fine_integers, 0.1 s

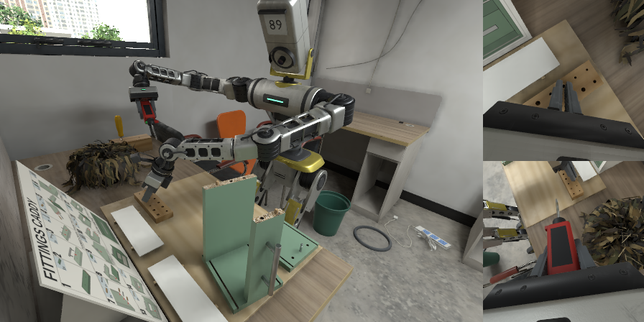R 402 -444 243, 15 53 -84, 96 -29 -1, 42. L 576 -157 51, 31 -36 -88, -76 -65 0, 6. Base. Camera 869 530 533, -67 -60 -43, -69 72 6
40247,-44428,24302,-21822,-16132,-6434,4187,57610,-15717,5065,26023,-11984,6502,637,0,0,0

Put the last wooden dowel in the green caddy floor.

40226,-44426,24404,-21814,-16129,-6451,3186,57611,-15716,5565,26019,-11982,6501,0,-3,1,2
